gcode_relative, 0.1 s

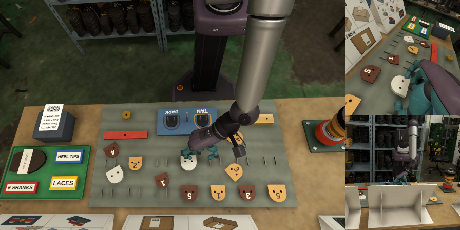R 610 -107 937, 36 0 -93, 1 -100 0, 34, tips 15 13 109, 15 80 111, 6 44 74, -10 40 66, -22 39 60. Base. Camera 743 -155 1634, -39 -6 -92, 0 100 -7

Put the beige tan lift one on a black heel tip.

G91 G1 X19.0 Y12.2 Z-5.2 A0.1 B0.3 C-0.5 S33.5
